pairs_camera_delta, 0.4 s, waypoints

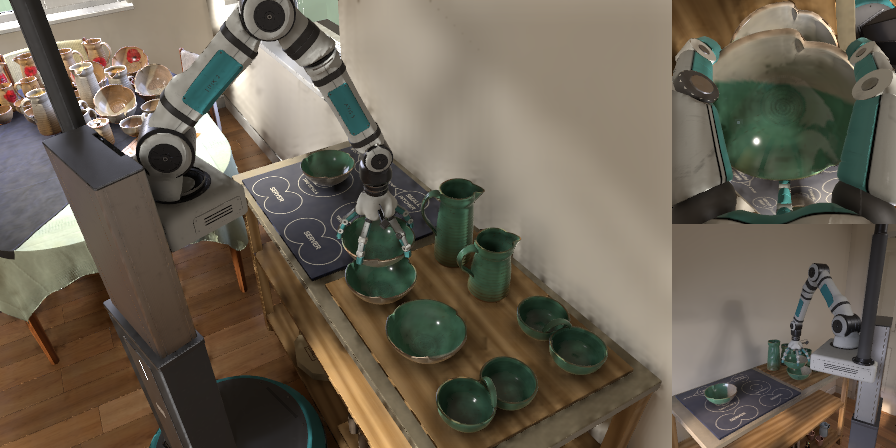R 107 36 1435, 6 79 61, -69 -40 60, 158, tips 0 -102 139, 96 -31 139, 57 79 141, -56 79 141, -95 -32 140. Base. Camera 1900, -6 -79 -61

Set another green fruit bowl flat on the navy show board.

position x=-9 y=-56 z=+79 rotation rx=+0.3 ry=-0.4 rz=-0.6 thumb thumb_x=+0 thumb_y=+31 thumb_z=+9 index index_x=-52 index_y=+14 index_z=+10 middle middle_x=-27 middle_y=-39 middle_z=+9 ring ring_x=+25 ring_y=-39 ring_z=+9 little little_x=+49 little_y=+17 little_z=+11 | base forward=+0 left=+0 turn_left=+0.0
